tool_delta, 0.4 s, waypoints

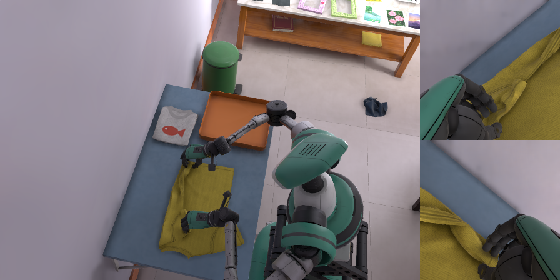R -26 1678 1056, -14 99 3, -97 -15 20, 19, tips 15 30 124, 21 63 125, 4 64 125, -13 64 122, -27 65 109. L -10 1664 765, -20 98 4, 96 20 -19, 16, tips 15 -32 124, 21 -63 125, 4 -62 125, -13 -63 122, -28 -65 109. Base. Camera 1705, 3 81 58, 100 -4 0

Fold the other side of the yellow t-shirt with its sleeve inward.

R504473499523500500501t500499500i500500500m500501500r500500500l500500500 L513451505466500500501t500500500i500500499m500499500r500500500l500499500 B500500500
